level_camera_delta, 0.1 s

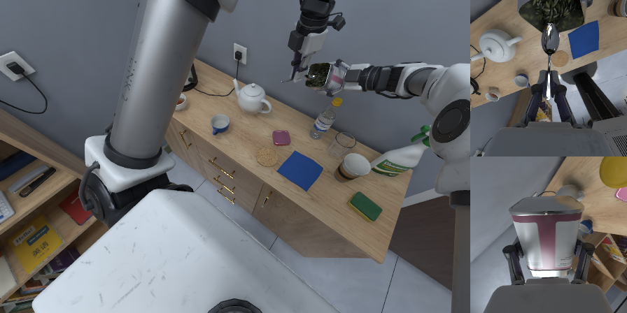R 306 390 536, -59 48 66, -16 73 -67, 73. L 186 338 481, 3 100 1, 41 0 -91, 6. Camera 673, 0 87 50, 100 0 0

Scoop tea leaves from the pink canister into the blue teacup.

R500500500500500500487 L521509510499500503494
